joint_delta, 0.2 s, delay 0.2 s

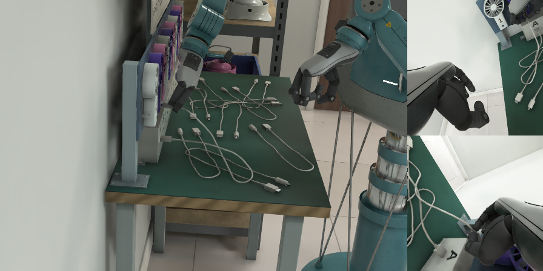R joints 102 29 -121 83 67 -24 8, 627 -128 129, 32 -19 -93, 50 86 0, 0, tips 18 37 106, 19 55 107, 6 43 73. L joints 51 31 -46 132 27 -111 59, 446 138 210, 0 0 -100, -100 0 0, 13, tips 18 -27 106, 17 -67 107, 6 -43 75. Torso joints 291. Base. Camera 1181 1011 605, -45 -80 -39, -88 46 6

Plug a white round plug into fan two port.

R504502496494521505480501t500503498i501497499m500500496 L500499500499500500500500t500500500i500500500m500500500
